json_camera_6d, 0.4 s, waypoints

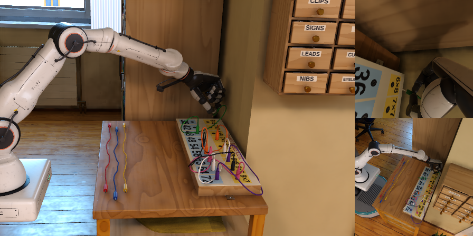R 164 -23 1718, 55 83 -4, 48 -28 83, 0, tips 24 53 154, 26 78 157, 9 64 89, -14 61 79, -31 60 72. Base. Camera 1438, 5 -94 -35
{"arm": {"position": [0.164, -0.023, 1.718], "rotation": [-0.680, 0.479, 0.554, 0.480, -0.280, 0.831], "gripper": 0.000, "thumb": [0.024, 0.053, 0.154], "index": [0.026, 0.078, 0.157], "middle": [0.009, 0.064, 0.089], "ring": [-0.014, 0.061, 0.079], "little": [-0.031, 0.060, 0.072]}, "base": [0.000, 0.000, 0.000]}

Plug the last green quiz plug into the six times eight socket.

{"arm": {"position": [0.163, 0.005, 1.727], "rotation": [-0.679, 0.482, 0.555, 0.475, -0.288, 0.831], "gripper": 0.000, "thumb": [0.026, 0.066, 0.148], "index": [0.028, 0.066, 0.150], "middle": [0.009, 0.064, 0.089], "ring": [-0.014, 0.062, 0.079], "little": [-0.030, 0.059, 0.073]}, "base": [0.000, 0.000, 0.000]}
